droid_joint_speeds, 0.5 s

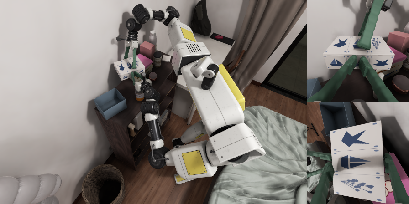R joints 27 100 26 119 -83 34 113, 419 -455 1239, 24 38 -89, 34 -89 -29, 124. L joints 73 -12 -66 104 -26 -45 -133, 404 -365 1220, 29 -94 -20, -95 -25 -18, 7. Torso joints 497. Camera 480 493 2090, -14 -57 -81, -98 22 2

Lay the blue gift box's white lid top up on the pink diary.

[0.95, 0.03, -0.94, 0.02, -0.03, 0.03, -0.10, 0.00, 0.16, -0.06, -0.22, -0.09, 0.17, 0.06, 0.12, 0.93, 0.000]
